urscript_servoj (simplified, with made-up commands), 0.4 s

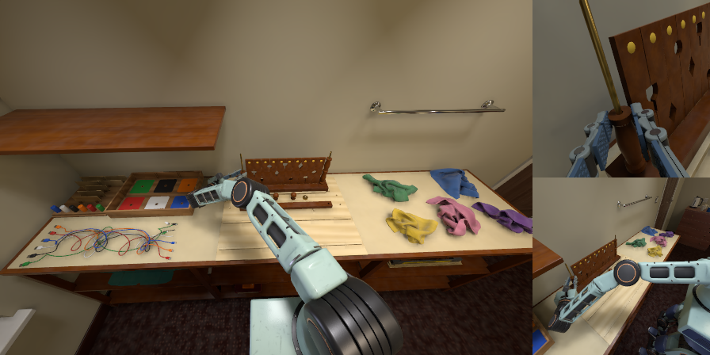R joints -23 95 45 49 48 -95 129, 707 238 145, 74 -64 -20, -65 -76 0, 28. Torso joints 455. Base. Camera 2 131 814, 71 -3 -70, -4 -100 0
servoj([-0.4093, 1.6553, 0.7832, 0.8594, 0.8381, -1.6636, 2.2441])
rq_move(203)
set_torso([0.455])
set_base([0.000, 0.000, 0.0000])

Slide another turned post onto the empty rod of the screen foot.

servoj([-0.4215, 1.6852, 0.7783, 0.8226, 0.8321, -1.6440, 2.2475])
rq_move(219)
set_base([0.000, 0.000, -0.0001])
